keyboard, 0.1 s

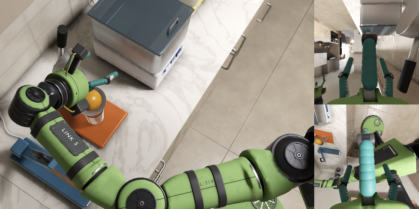R 445 523 428, 0 100 0, 98 0 22, 102. L -94 770 418, 47 59 66, -88 38 29, 86. Camera 1184, 6 91 40, 100 -7 0

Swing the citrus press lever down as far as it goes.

L> a10 r10 i1 q3 l3
